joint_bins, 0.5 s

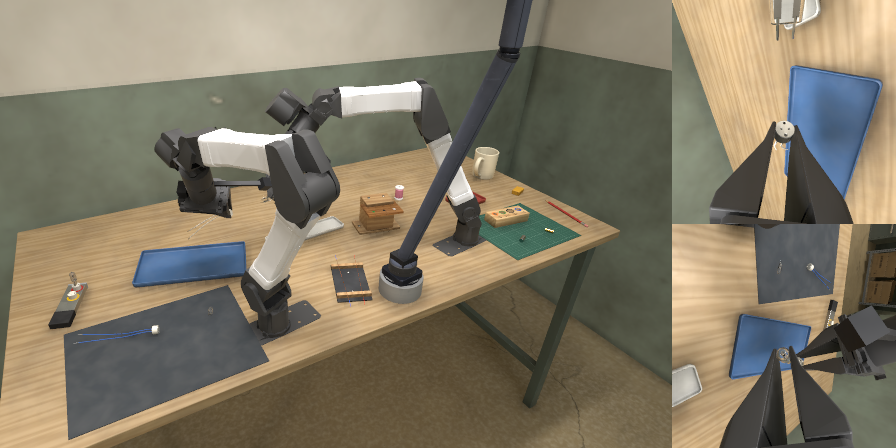R joints 59 28 66 45 64 59, 235 193 203, -7 73 -69, -13 68 73, 11. L joints -18 -27 126 54 66 44, 302 278 152, 52 -26 -81, -67 47 -58, 16. Camera -570 601 660, 70 -50 -51, -58 -82 2

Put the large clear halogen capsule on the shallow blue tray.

137 157 97 126 159 76 30 46 121 137 128 149 39 38
